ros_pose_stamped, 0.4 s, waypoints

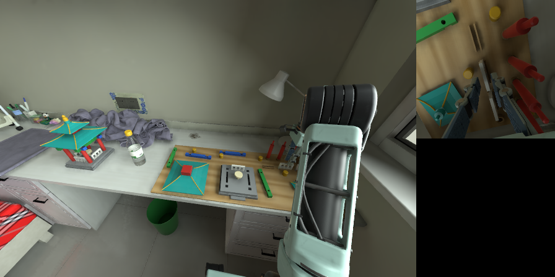R 569 -186 82, 0 1 -100, 100 1 0, 25. Base. Camera 6 148 589, 79 12 -59, 15 -99 0
pose: {position: {x: 0.5687, y: -0.1862, z: 0.0816}, orientation: {x: -0.703, y: -0.711, z: -0.001, w: 0.003}}
gripper: {position: 0.0255}
base: {forward: 0.0000, left: 0.0000, turn_left: 0.000}

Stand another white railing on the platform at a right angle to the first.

pose: {position: {x: 0.5678, y: -0.1842, z: 0.0528}, orientation: {x: -0.706, y: -0.708, z: 0.003, w: 0.006}}
base: {forward: -0.0001, left: 0.0002, turn_left: 0.000}
